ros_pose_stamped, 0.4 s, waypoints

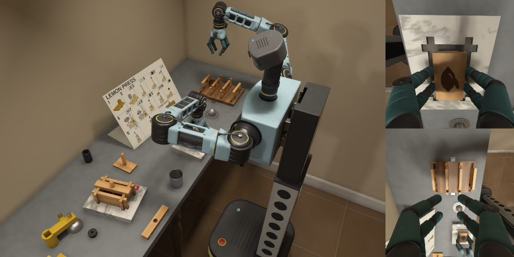R 461 -431 286, 0 0 -100, -100 1 0, 28, tips 19 -22 131, 19 22 131, -19 22 131, -19 -21 131. L 367 -11 51, 0 0 -100, 100 -3 0, 50, tips 19 32 130, 19 -33 131, -19 -33 131, -19 33 131. Base. Camera -170 977 1113, 37 -65 -67, -88 -48 -1
right_pose: {position: {x: 0.4615, y: -0.4313, z: 0.2861}, orientation: {x: 0.704, y: -0.710, z: -0.002, w: 0.000}}
right_gripper: {position: 0.0280}
right_thumb: {thumb_x: 0.0186, thumb_y: -0.0221, thumb_z: 0.1308}
right_index: {index_x: 0.0186, index_y: 0.0221, index_z: 0.1312}
right_middle: {middle_x: -0.0186, middle_y: 0.0222, middle_z: 0.1312}
right_ring: {ring_x: -0.0186, ring_y: -0.0213, ring_z: 0.1307}
left_pose: {position: {x: 0.3671, y: -0.0106, z: 0.0513}, orientation: {x: 0.717, y: 0.697, z: 0.001, w: 0.002}}
left_gripper: {position: 0.0496}
left_thumb: {thumb_x: 0.0186, thumb_y: 0.0325, thumb_z: 0.1305}
left_index: {index_x: 0.0186, index_y: -0.0333, index_z: 0.1309}
left_middle: {middle_x: -0.0186, middle_y: -0.0333, middle_z: 0.1310}
left_ring: {ring_x: -0.0186, ring_y: 0.0326, ring_z: 0.1309}
base: {forward: 0.0000, left: 0.0000, turn_left: 0.000}

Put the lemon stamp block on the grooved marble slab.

right_pose: {position: {x: 0.4615, y: -0.4312, z: 0.2861}, orientation: {x: 0.704, y: -0.710, z: -0.002, w: 0.001}}
right_gripper: {position: 0.0283}
right_thumb: {thumb_x: 0.0186, thumb_y: -0.0223, thumb_z: 0.1307}
right_index: {index_x: 0.0186, index_y: 0.0224, index_z: 0.1308}
right_middle: {middle_x: -0.0186, middle_y: 0.0224, middle_z: 0.1308}
right_ring: {ring_x: -0.0186, ring_y: -0.0217, ring_z: 0.1308}
left_pose: {position: {x: 0.3679, y: -0.0108, z: 0.0417}, orientation: {x: 0.717, y: 0.697, z: 0.001, w: 0.002}}
left_gripper: {position: 0.0350}
left_thumb: {thumb_x: 0.0186, thumb_y: 0.0184, thumb_z: 0.1285}
left_index: {index_x: 0.0186, index_y: -0.0076, index_z: 0.1240}
left_middle: {middle_x: -0.0186, middle_y: -0.0076, middle_z: 0.1241}
left_ring: {ring_x: -0.0186, ring_y: 0.0074, ring_z: 0.1242}
